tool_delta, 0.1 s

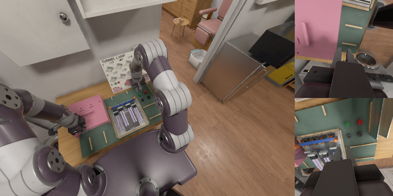R -67 660 492, -1 100 -1, 89 1 45, 18. L -374 651 197, 0 100 0, 44 0 -90, 18. Base. Camera 830, 0 84 54, 100 0 0

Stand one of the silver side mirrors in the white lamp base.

R521552510499501500500 L500500500500500500500 B500500500
